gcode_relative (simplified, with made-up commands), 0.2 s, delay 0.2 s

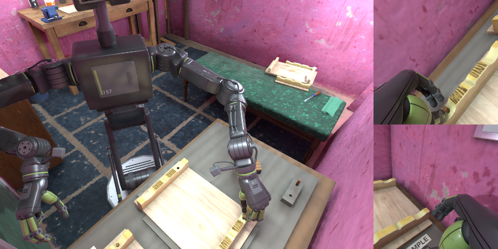R 563 -242 178, 41 30 -86, 84 -50 23, 56, tips 15 11 124, 23 82 125, 7 82 126, -10 40 66, -22 39 60. L 678 308 99, 9 -3 -100, -98 -16 -9, 11, tips 14 -32 125, 24 -59 126, 6 -56 124, -10 -43 57, -22 -41 52. Base. Camera 910 17 797, -68 24 -69, 32 95 1

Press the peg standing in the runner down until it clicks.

T1 G91 G1 X0.9 Y-0.9 Z-0.7 A0.0 B0.0 C0.0 S56.0
T2 G91 G1 X5.6 Y0.0 Z-6.9 A0.5 B1.2 C0.0 S22.3
T2 M100 (index) 0.0 1.0 0.3
T2 M100 (ring) -0.3 -1.0 0.1
T2 M100 (little) -0.3 0.0 1.0
